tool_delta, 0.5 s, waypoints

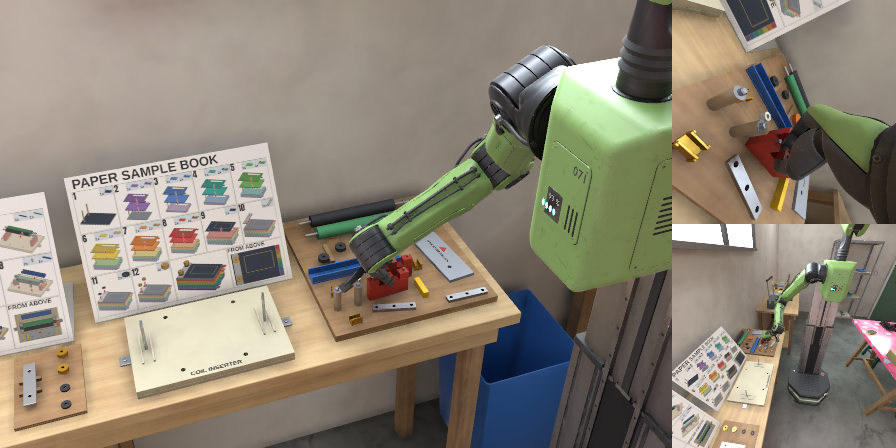R 92 991 1193, 46 86 20, -40 0 92, 2, tips 15 34 124, 16 59 125, 6 44 68, -10 40 60. Base. Camera 1052, -1 58 81, 100 1 0

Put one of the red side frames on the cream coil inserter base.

R491502437491497497498t503529487i506471486m500500496r500501496 B500500500
